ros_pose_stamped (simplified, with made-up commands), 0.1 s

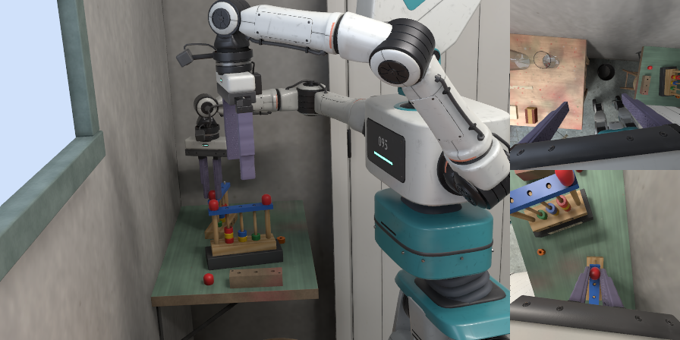R 444 -557 135, 0 0 -100, 86 -50 0, 24. L 474 121 415, 0 0 -100, 0 -100 0, 128. Base. Camera 674 1291 750, -18 -94 -28, -98 21 -6
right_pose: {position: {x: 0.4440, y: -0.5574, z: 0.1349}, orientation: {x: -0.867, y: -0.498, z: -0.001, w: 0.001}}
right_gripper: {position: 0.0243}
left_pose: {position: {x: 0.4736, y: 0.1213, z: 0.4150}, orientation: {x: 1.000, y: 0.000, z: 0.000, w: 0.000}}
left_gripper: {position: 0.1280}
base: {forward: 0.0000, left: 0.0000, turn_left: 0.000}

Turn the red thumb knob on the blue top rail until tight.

right_pose: {position: {x: 0.4435, y: -0.5579, z: 0.1339}, orientation: {x: -0.867, y: -0.499, z: 0.000, w: 0.001}}
right_gripper: {position: 0.0423}
left_pose: {position: {x: 0.4735, y: 0.1211, z: 0.4148}, orientation: {x: 1.000, y: 0.000, z: 0.000, w: 0.000}}
base: {forward: -0.0001, left: 0.0000, turn_left: 0.000}
